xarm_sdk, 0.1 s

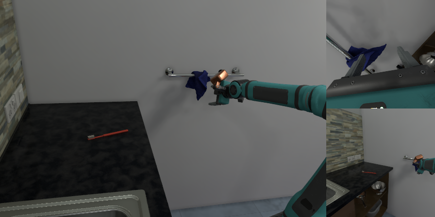R 583 -295 107, 76 -43 -50, -24 53 -81, 85. Camera 79 965 657, 48 -76 -44, -82 -57 7
arm.set_servo_cartesian([583.3, -295.2, 106.6, -121.4, 17.5, -129.8])
arm.set_gripper_position(657)

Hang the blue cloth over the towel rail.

arm.set_servo_cartesian([534.2, -267.3, 133.7, -121.6, 17.5, -129.8])
arm.set_gripper_position(850)
